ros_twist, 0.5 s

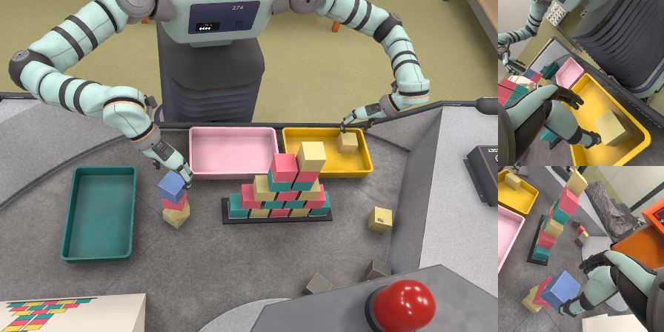R 566 -207 233, 0 0 -100, 70 72 0, 68, tips 12 -1 104, 18 79 105, 3 80 106. L 435 359 118, 0 -1 -100, 15 99 -1, 58, tips 13 -4 104, 18 -75 105, 3 -75 105. Base. Camera 1037 -256 1031, -49 24 -84, 25 96 13

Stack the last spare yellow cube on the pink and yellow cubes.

right_twist: {linear: {x: 0.000, y: -0.001, z: 0.000}, angular: {x: 0.00, y: 0.00, z: 0.00}}
right_gripper: {position: 0.068}
right_thumb: {thumb_x: 0.000, thumb_y: 0.000, thumb_z: 0.000}
right_index: {index_x: 0.000, index_y: 0.000, index_z: 0.000}
right_middle: {middle_x: 0.000, middle_y: 0.000, middle_z: 0.000}
left_twist: {linear: {x: -0.007, y: 0.011, z: -0.051}, angular: {x: -0.01, y: 0.00, z: -0.13}}
left_gripper: {position: 0.058}
left_thumb: {thumb_x: 0.000, thumb_y: 0.000, thumb_z: 0.000}
left_index: {index_x: 0.000, index_y: 0.000, index_z: 0.000}
left_middle: {middle_x: 0.000, middle_y: 0.000, middle_z: 0.000}
cmd_vel: {linear: {x: 0.000, y: 0.000}, angular: {z: 0.000}}
